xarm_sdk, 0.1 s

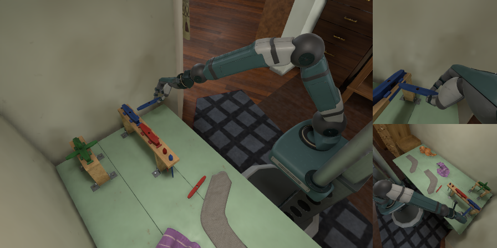R 590 462 189, 2 63 -77, 100 -4 0, 4, tips 15 33 124, 16 58 125, 7 45 62. Base. Camera -32 755 854, 50 -37 -78, -59 -81 0
arm.set_servo_cartesian([589.7, 462.1, 188.5, -179.9, -39.4, 87.9])
arm.set_gripper_position(34)
arm.move_thumb(15.1, 32.8, 124.4)
arm.move_index(16.1, 58.3, 125.3)
arm.move_middle(6.8, 44.8, 62.4)
base.move(0.0, 0.0, 0.0)

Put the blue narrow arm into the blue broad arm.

arm.set_servo_cartesian([589.2, 472.2, 186.6, -180.2, -39.8, 88.9])
arm.set_gripper_position(0)
arm.move_thumb(16.2, 46.5, 120.3)
arm.move_index(17.7, 45.6, 120.6)
arm.move_middle(6.8, 44.2, 63.0)
